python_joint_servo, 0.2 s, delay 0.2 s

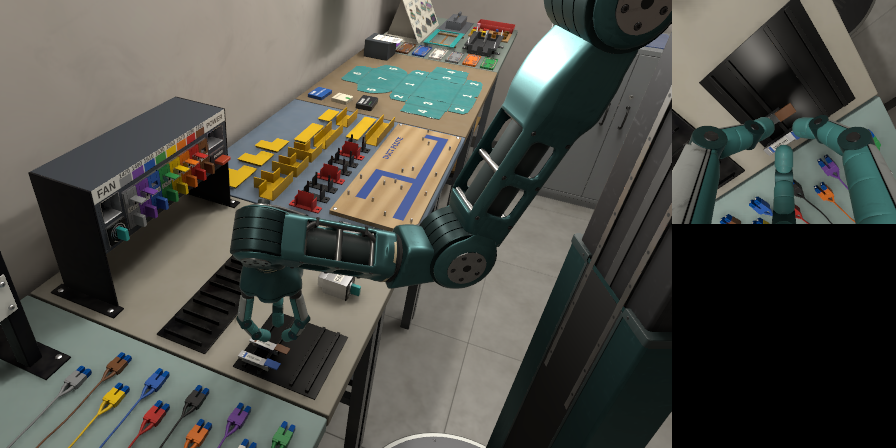R joints -7 11 94 -40 -111 -95, 423 -19 71, -6 3 -100, 4 100 3, 22, tips 0 -20 153, 16 9 152, -17 10 152. Torso joints 811. Base. Camera 395 551 684, -8 -81 -58, -100 4 7
arm.servo_j([-0.123, 0.197, 1.642, -0.703, -1.931, -1.659])
arm.gripper.move(0.022)
arm.move_thumb(0.000, -0.020, 0.153)
arm.move_index(0.016, 0.009, 0.152)
arm.move_middle(-0.017, 0.010, 0.152)
torso.move(0.811)
base.move(0.000, 0.000, 0.000)

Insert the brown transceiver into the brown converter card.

arm.servo_j([-0.133, 0.160, 1.547, -0.673, -1.845, -1.546])
arm.gripper.move(0.023)
arm.move_thumb(0.000, -0.019, 0.153)
arm.move_middle(-0.017, 0.010, 0.153)
